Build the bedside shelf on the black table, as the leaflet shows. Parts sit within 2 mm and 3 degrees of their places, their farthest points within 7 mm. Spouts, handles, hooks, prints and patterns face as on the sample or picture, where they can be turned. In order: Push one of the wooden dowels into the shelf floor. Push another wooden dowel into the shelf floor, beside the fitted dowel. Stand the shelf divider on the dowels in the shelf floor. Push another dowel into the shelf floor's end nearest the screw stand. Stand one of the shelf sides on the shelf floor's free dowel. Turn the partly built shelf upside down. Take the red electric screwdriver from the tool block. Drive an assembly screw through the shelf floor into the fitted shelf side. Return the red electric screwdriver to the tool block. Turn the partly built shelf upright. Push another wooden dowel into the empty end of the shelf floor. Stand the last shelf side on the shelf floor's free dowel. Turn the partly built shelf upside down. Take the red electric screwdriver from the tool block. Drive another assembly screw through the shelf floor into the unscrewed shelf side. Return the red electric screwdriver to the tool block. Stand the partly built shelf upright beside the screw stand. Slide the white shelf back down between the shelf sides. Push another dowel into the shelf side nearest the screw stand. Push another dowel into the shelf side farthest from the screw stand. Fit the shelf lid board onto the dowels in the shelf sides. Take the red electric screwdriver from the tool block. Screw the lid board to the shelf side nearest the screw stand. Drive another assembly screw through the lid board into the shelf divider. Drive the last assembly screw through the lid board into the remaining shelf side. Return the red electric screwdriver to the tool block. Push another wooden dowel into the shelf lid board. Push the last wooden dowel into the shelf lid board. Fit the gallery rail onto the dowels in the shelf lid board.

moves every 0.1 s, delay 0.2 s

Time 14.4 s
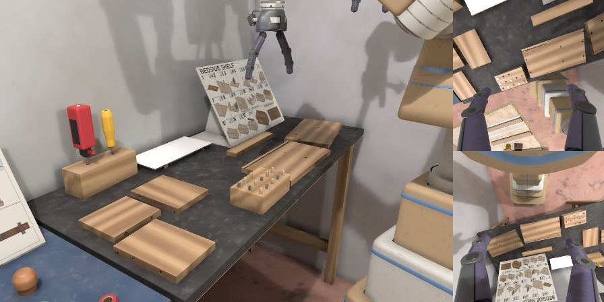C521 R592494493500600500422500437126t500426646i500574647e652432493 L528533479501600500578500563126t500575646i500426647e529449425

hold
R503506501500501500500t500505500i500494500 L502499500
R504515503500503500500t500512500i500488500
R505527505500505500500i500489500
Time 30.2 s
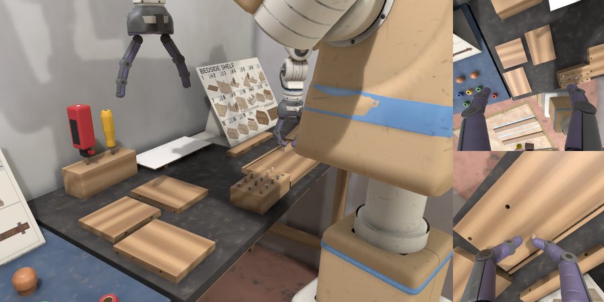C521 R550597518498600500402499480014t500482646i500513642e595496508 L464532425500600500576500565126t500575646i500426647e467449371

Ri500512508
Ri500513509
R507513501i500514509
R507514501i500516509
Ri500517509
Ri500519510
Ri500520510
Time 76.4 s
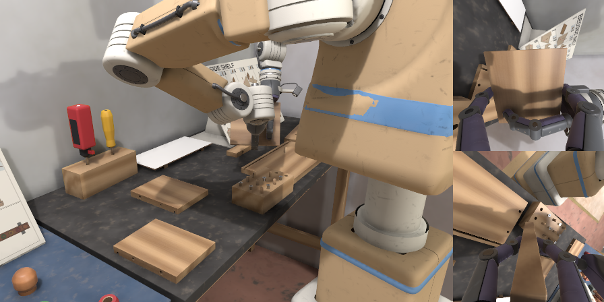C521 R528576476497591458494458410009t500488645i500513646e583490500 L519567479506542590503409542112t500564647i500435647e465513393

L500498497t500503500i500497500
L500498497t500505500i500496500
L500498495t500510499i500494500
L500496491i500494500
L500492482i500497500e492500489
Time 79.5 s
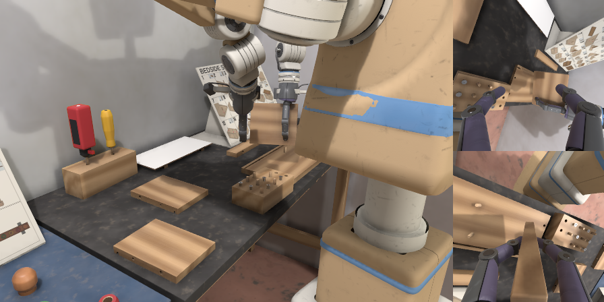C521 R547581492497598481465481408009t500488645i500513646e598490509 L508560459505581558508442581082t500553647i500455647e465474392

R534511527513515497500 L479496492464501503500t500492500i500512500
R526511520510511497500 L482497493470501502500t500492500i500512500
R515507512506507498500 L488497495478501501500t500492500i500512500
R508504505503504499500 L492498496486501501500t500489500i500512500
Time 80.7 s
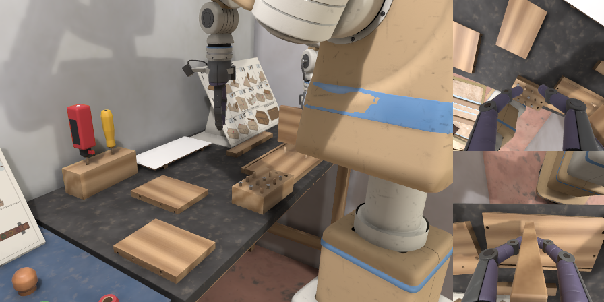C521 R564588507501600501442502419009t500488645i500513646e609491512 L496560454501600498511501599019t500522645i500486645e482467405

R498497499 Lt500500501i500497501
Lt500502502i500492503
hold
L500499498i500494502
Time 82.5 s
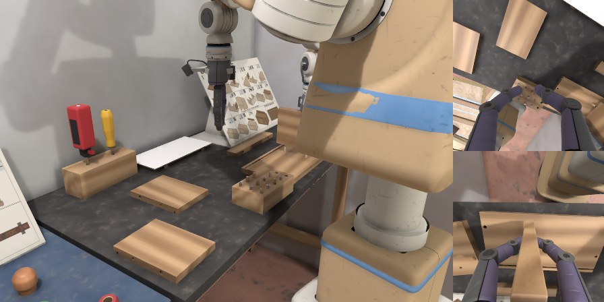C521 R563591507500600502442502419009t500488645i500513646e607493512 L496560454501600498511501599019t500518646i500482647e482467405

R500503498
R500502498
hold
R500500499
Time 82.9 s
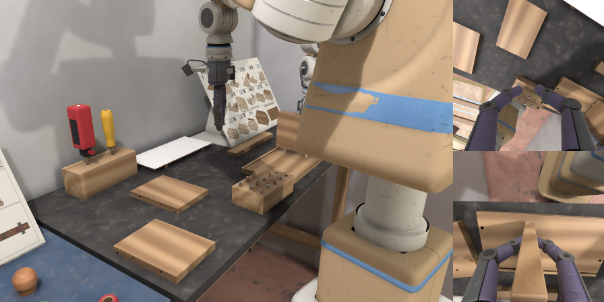C521 R563593507500600503442502418009t500488645i500513646e607494512 L496560454501600498511501599019t500518646i500482647e482466405

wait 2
R500500499
R500501499
R500503498
R500505498
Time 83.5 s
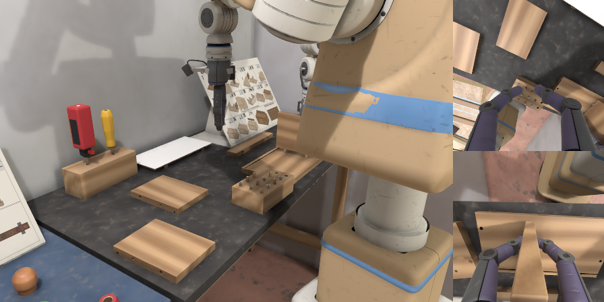C521 R563594507500600502442502418009t500488645i500513646e607495512 L496560453501600498511501599019t500518646i500482647e482467405

R500507499
R500509498t500529483i500459472
R500510498t500510495i500484493
R500511498t500499500i500501500
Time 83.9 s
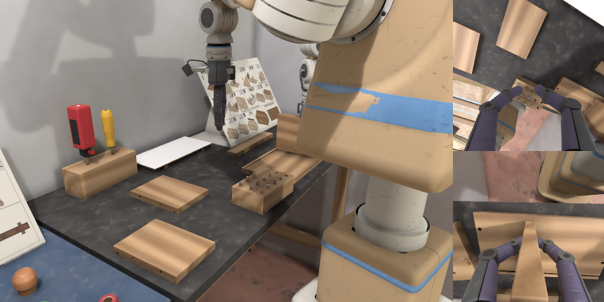C521 R563596507500600502442502418009t500488645i500513646e607496512 L496560453501600499511501599019t500518646i500482647e482467405

R500512498t500497500i500503500
R500512499t500496500i500505500
R501511498t500489500i500511500
R501510498t500488500
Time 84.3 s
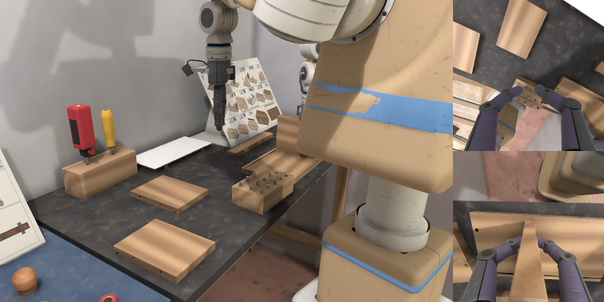C521 R562597507499600502442502418016t500484645i500516646e607497512 L496560453501600499511501599019t500518646i500482647e482467405

Rt500493501i500507501
hold
hold
hold
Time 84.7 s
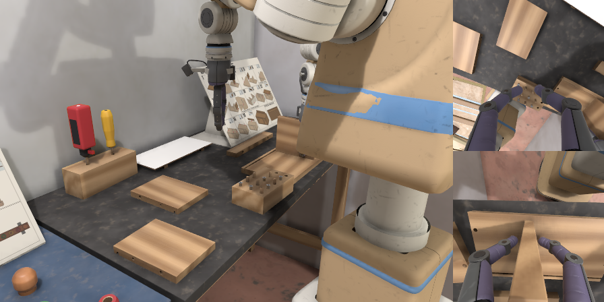C521 R562597507499600503442501418035t500474646i500525647e607497512 L496560453501600499511501599019t500518646i500482647e482467405

R502511498
R502512498
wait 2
R502507498
R502500498
R502488498
R502473498
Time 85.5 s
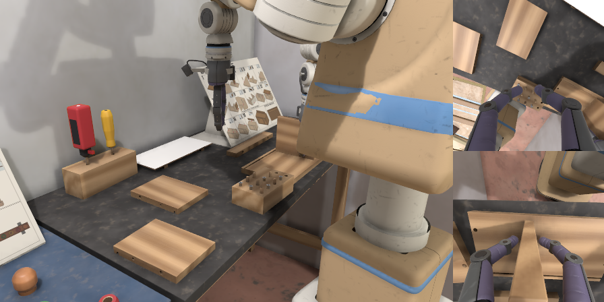C521 R562597507499600502443501418035t500474646i500525647e607497512 L496560453501600498511501599019t500518646i500482647e482467405

R501459497e504473501 Le500500500
R501453497e504468500
R499452499e505469499
R497454502e500467495
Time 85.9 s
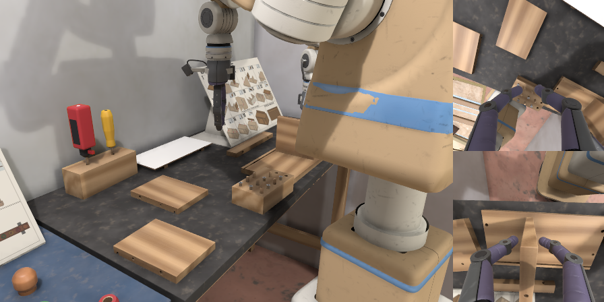C521 R562583507499600503443502418035t500474646i500525647e609487512 L496560453501600499511501599019t500518646i500482647e482466405

R491459509499500499500e495469493
R485464516t500505500i500494500
R479477522499500500500
R477490525499500500500t500506500
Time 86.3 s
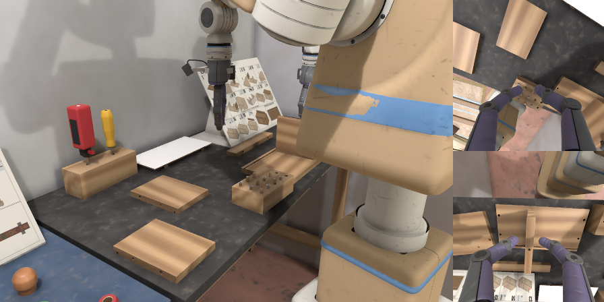C521 R559566511500600502442502418033t500475646i500525647e608475510 L496560454501600498511501599019t500518646i500482647e482467405

R479500522499500500500t500505499i500493498
R485506516t500517494i500476490
R492509508t500507498i500490497
R498510502t500497501i500504502
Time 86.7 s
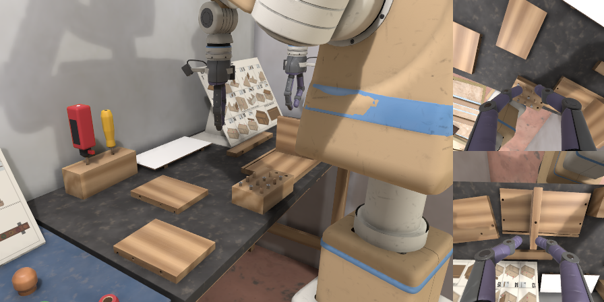C521 R550565520500600500442500418013t500485645i500514645e600476507 L496560454501600498511501599019t500518646i500482647e482467405

R500510499
R500509499500500500500
R500510498
R501509498
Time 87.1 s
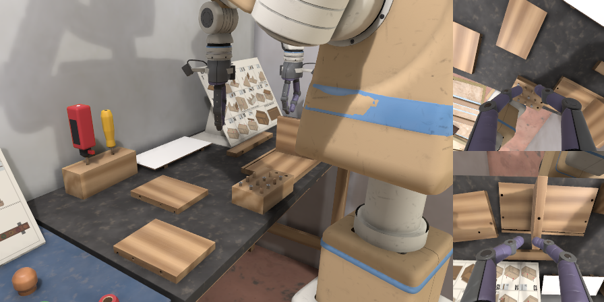C521 R550570521500600500443500418018t500482646i500516646e598479507 L496560454501600499511501599019t500518646i500482647e482467405

R501508498
R502510499i500503501
R502511500i500504503
R503511501
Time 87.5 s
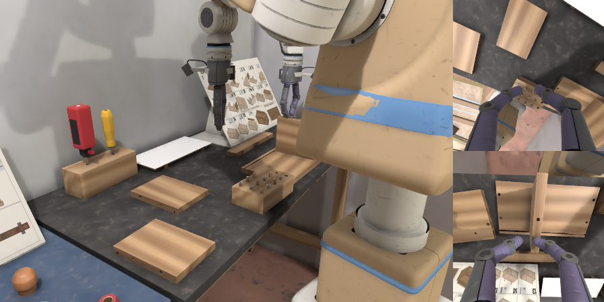C521 R549572520499600500443499418016t500482646i500514643e598481508 L496560453501600499511501599019t500518646i500482647e482467405

Ri500507506
Ri500508507
R504510502i500510507
Ri500511508
Ri500513509
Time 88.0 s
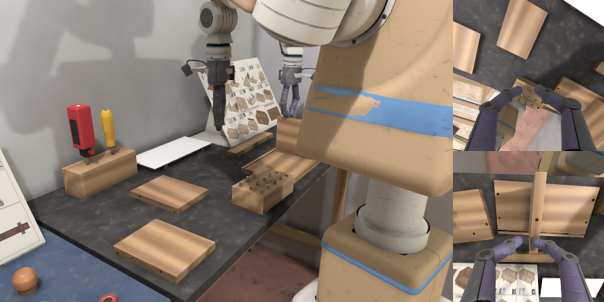C521 R549572520499600499443499418014t500482646i500512642e598481508 L496560453501600499511501599019t500518646i500482647e482467405

Ri500515509
R502512501i500517510
R502513501i500520510
Ri500522510
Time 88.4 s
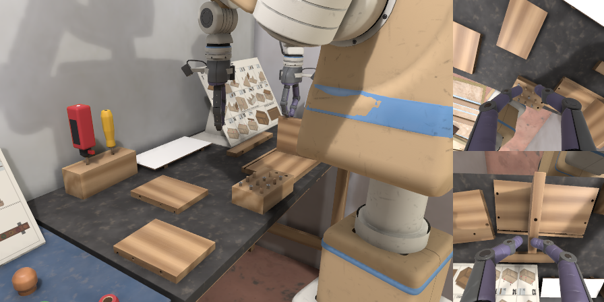C521 R549572520499600499443499418013t500482646i500511642e598481508 L496560453501600499511501599019t500518646i500482647e482467405

R503514502i500523510
Ri500524510
Ri500525510
R503513502i500526510
R503509502i500527510
R502503501i500528510
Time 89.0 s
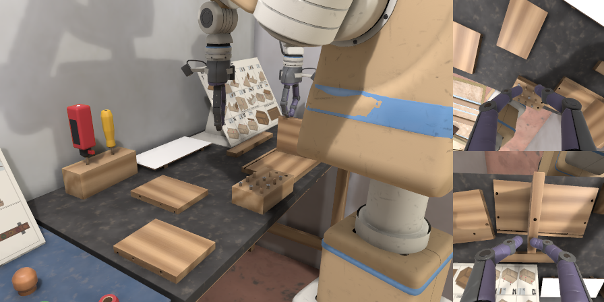C521 R549572520499600500443499418012t500482646i500510642e598481508 L496560453501600499511501599019t500518646i500482647e482467405

R502495500i500527509
R500487496501499500500i500526507
R499481489500494501500i500522504
R498476482499488502500t500496500i500501498e503482497
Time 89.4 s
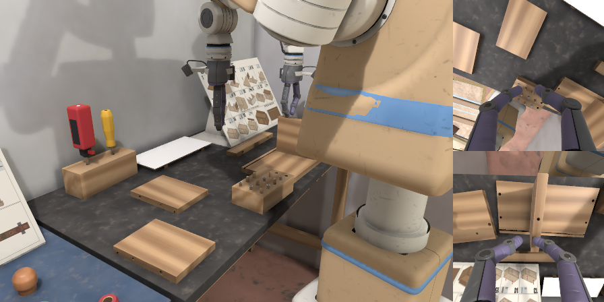C521 R550570522499600500443499418026t500482646i500524650e599479508 L496560454501600498511502599019t500518646i500482647e482467405

R497481473497480503500t500490500i500494495
R494489467497473505500i500492495
R492500461496467506500i500495496
R491508457496464507500
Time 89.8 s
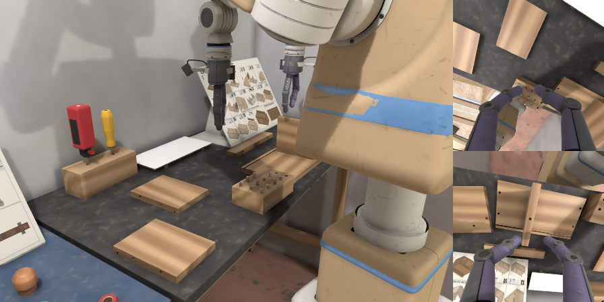C521 R548563513496600497462496408040t500476646i500532649e602474507 L496559453501600499511501599019t500518646i500482647e482467405

R491517455496464508500
R491521455497464510500
R491523456497464511500
R491525456498464511500
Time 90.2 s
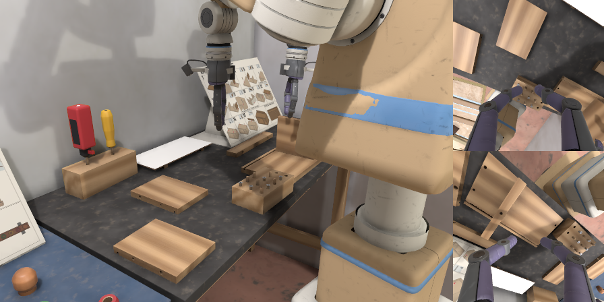C521 R544569493488598487520489403040t500472646i500528646e602477508 L496560453501600498511501599019t500518646i500482647e482467405

R491524457499466512500e488517498
R492522460500468512500
R494517468500474510500
R496512477500481507500
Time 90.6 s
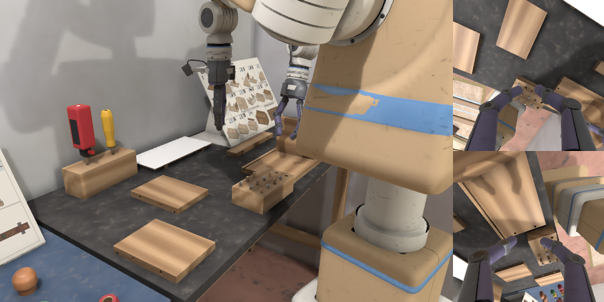C521 R540578478482596478561494421040t500472646i500528646e597484508 L496560454501600498511501599019t500518646i500482647e482467405

R498507486500489504500
R499503493499495502500
R500500497
hold
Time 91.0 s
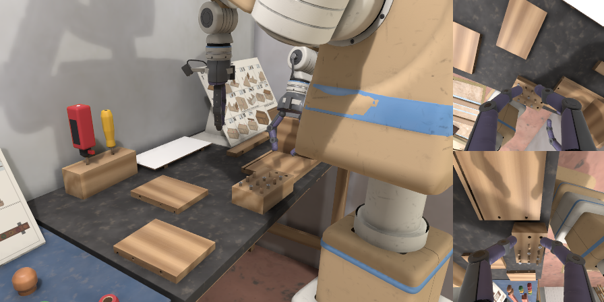C521 R538583469480594473579500439040t500472646i500528646e595488507 L496560453501600498511501599019t500518646i500482647e482467405

hold
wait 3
R501500500
hold
hold
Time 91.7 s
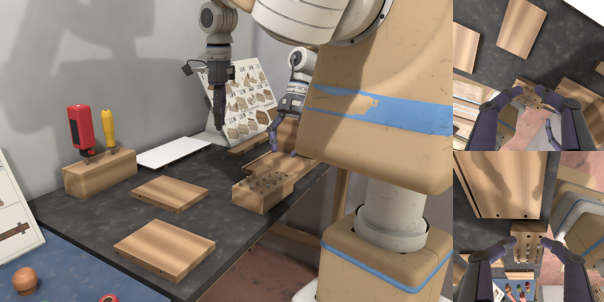C521 R538583469479594473579500439040t500472646i500528646e595488508 L496560453501600498511501599019t500518646i500482647e482467405

hold
R500502498
R499507497
R499515497
R498520496
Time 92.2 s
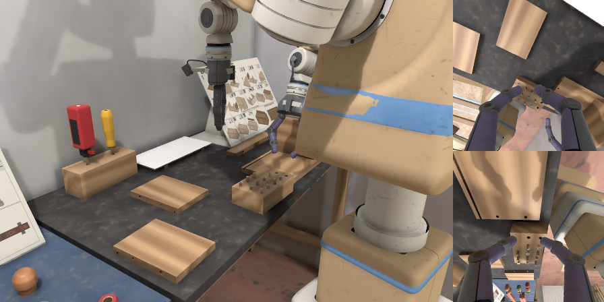C521 R538585469479594473579500439040t500472646i500528646e595489507 L496560453501600498511501599019t500518646i500482647e482467405

R498523496
R498522495
R497518494501500501500
R496512493
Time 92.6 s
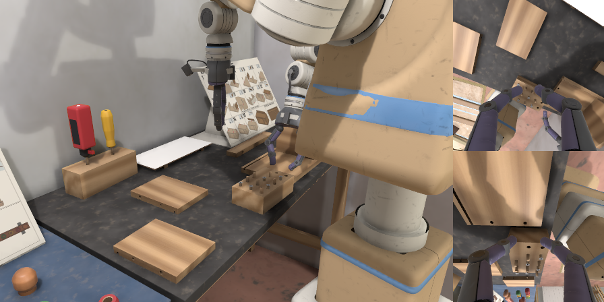C521 R537595467480594473579499439040t500472646i500528646e592496506 L496560453501600498511501599019t500518646i500482647e482467405

R495506492
R493502491
R491499489
R491499488
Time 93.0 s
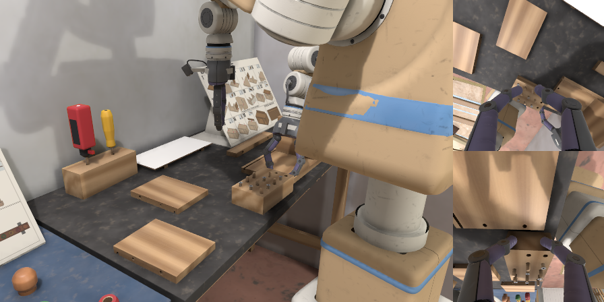C521 R535599465479594473579500439040t500472646i500528646e589500504 L496560453501600498511501599019t500518646i500482647e482467405

R492499489i500500501
R493498490e489499493
R494498491
R495499494
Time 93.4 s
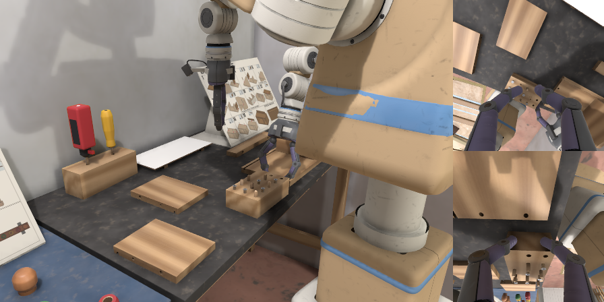C521 R531598461479594473579500439040t500472646i500528647e585500502 L496560453501600498511501599019t500518646i500482647e482467405

Rt500499501
hold
hold
hold
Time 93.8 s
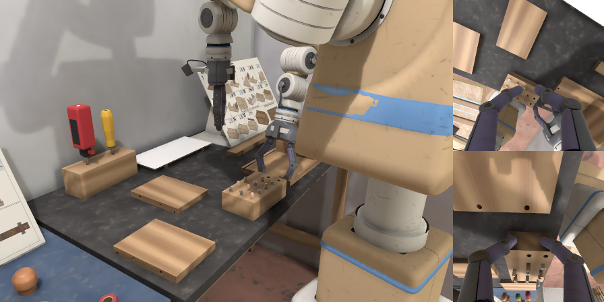C521 R530599459479594473579500439041t500471646i500528647e583500500 L496560453501600498511501599019t500518646i500482647e482467405

Rt500500499
hold
hold
hold
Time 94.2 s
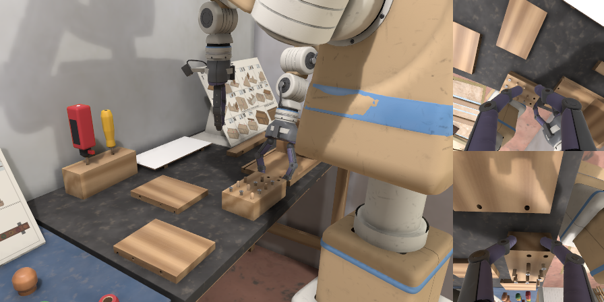C521 R530599459479594473579501439041t500471646i500528647e583500500 L496560453501600499511501599019t500518646i500482647e482467405

R501497500 L495499494
R502494501 L490499489
R503488501 L483499484
R503482502 L480499480
R503475503500502499500 L480498480
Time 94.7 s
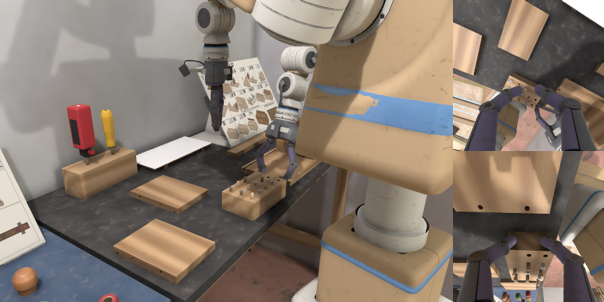C521 R530597460479594473579501439041t500471646i500528647e584498501 L493560451501600499511501599019t500518646i500482647e478466402

R503471504500505498500t500505500i500493499 L483498483
R502473504501511495500t500511500i500488499 L491499491
R501477505502517493500t500511500i500494499 L498499496
R500483507502524490500t500504500i500495500 L501499499
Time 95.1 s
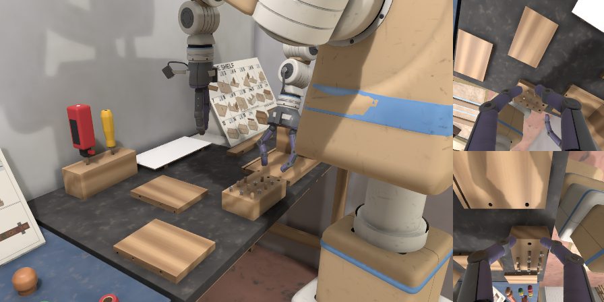C521 R531587462479594475576499435036t500473646i500525647e586491503 L485560444501600499511501599019t500518646i500482647e472465396

R499488508503530488500i500499500
R497490508504534487500t500509497i500484495e481490485
R497491508505535488500t500503500i500497500
R498492508506533489500t500514494i500480491
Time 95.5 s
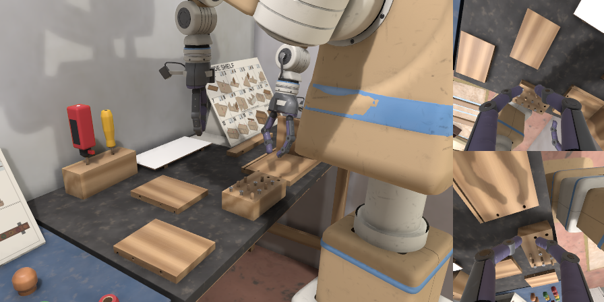C521 R531581465486598485546493411022t500480646i500519646e581486499 L485560444501600499511501599019t500518646i500482647e472465396

R499493507506531491500t500497502i500505503
R499494505505525493500
R499495503504518495500i500511505
R500497502503510497500
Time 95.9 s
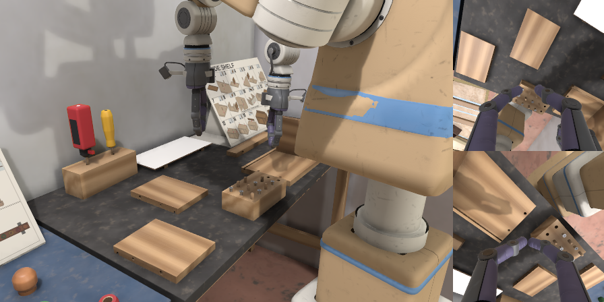C521 R530578469497600497496497400009t500486645i500511645e575485493 L484560444501600499511501599019t500518646i500482647e472465396

Ri500502500
hold
R501499500500500500500
hold
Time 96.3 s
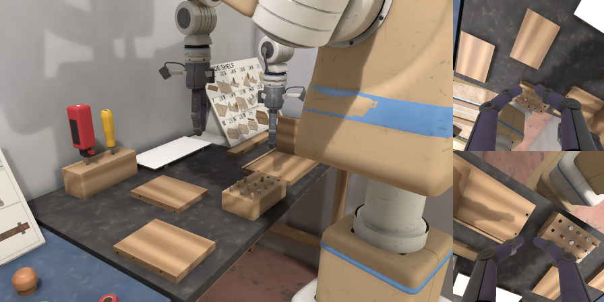C521 R530578470500600500487500401017t500483646i500516647e573485491 L484560444501600499511501599019t500518646i500482647e472465396

hold
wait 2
R502499499
L502498500
hold
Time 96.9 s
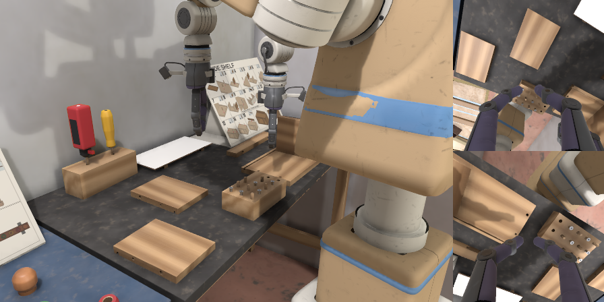C521 R530578470500600500487500401017t500483646i500516647e573485491 L484560444501600499511501599019t500518646i500482647e472465396

hold
hold
B498500505
B494499518
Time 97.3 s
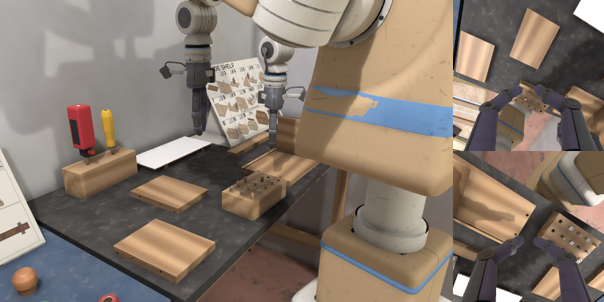C521 R530578470500600500487500401017t500483646i500516647e573485491 L485560444501600499511501599019t500518646i500482647e472465396

R502498499 B488498536
B483497552
B480497561
B479497562
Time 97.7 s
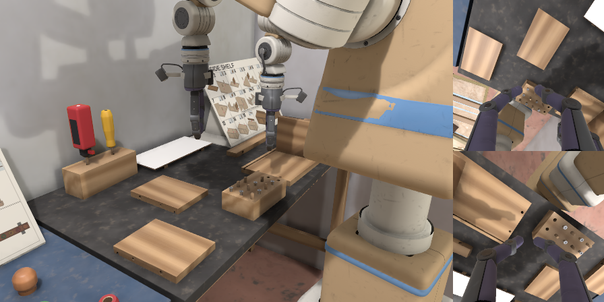C521 R526578463500600500496500400017t500483646i500516647e568485488 L484560432501600499502501600019t500518646i500482647e476465383

B482497554
B486498541
B493499522
hold
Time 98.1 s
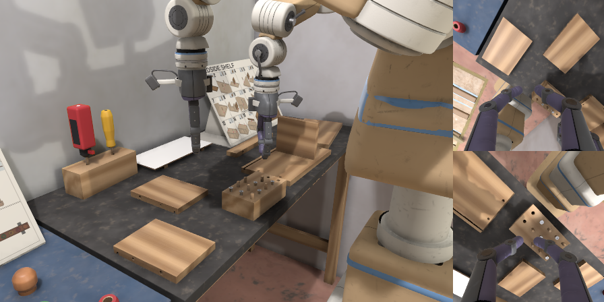C521 R522577449500600500512500401017t500483646i500516647e558485480 L484559412502600499486501599019t500518646i500482647e484465363

hold
hold
hold
hold
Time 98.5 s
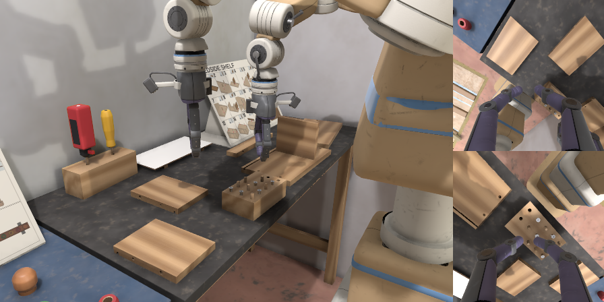C521 R521578448500600500513500401017t500483646i500516647e558485480 L484560411502600499485501599019t500518646i500482647e485465362

hold
hold
R501502500
R502505500
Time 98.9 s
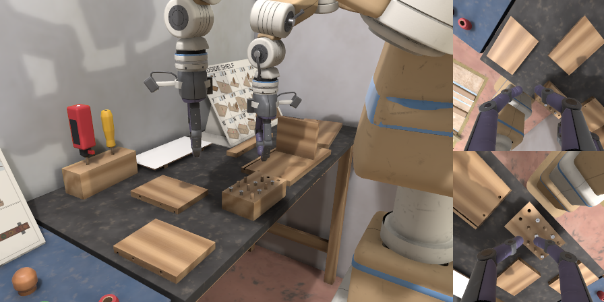C521 R521578448500600500513500401017t500483646i500516647e558485480 L484560411502600499485501599019t500518646i500482647e485465362

R502507500
R502506500
R502504500
R501502500
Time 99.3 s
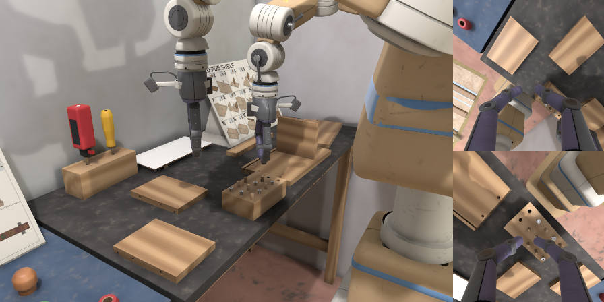C521 R522580448500600500513500401017t500483646i500516647e558487480 L484560411502600499485501599019t500518646i500482647e485465362

hold
hold
hold
R502503499
R503507499
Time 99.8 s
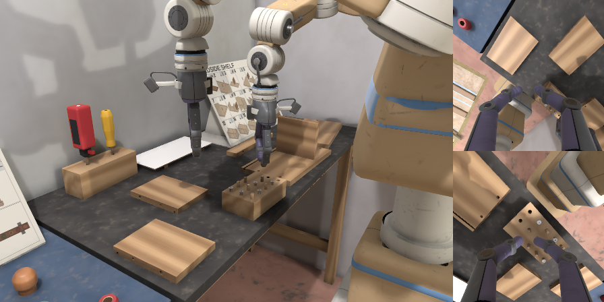C521 R521581448500600500513500401017t500483646i500516647e558487480 L484560411502600499485501599019t500518646i500482647e485465362

R503513499
R502516500
R502517500
R502516499
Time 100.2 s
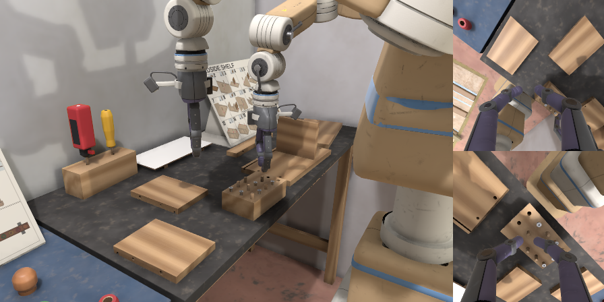C521 R522587448500600500513500401017t500483646i500516647e557491479 L484560411502600499485501599019t500518646i500482647e485465362

R502511499
R502506500t500506500i500495500
R501502500
R501501500t500506500i500495500
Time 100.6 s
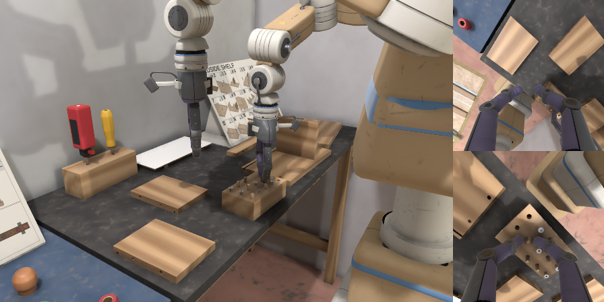C521 R522592448500600500513500401012t500486646i500515647e557495479 L484560411502600499485501599019t500518646i500482647e485465362

Rt500506500i500495500
Rt500505500i500495500
Rt500502499i500498499
Rt500504498i500493497
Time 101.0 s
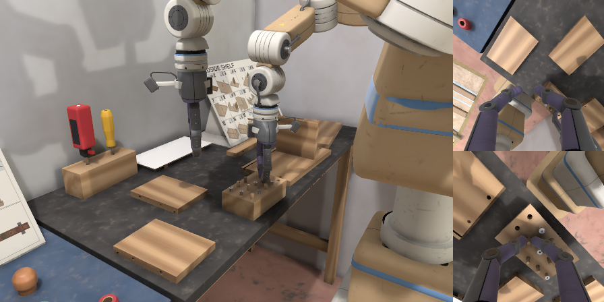C521 R522592448500600500513500401005t500490647i500511647e557495479 L484560411502600499485501599019t500518646i500482647e485465362

Rt500507496i500490495
hold
Rt500508497i500490496
Rt500505498i500493497
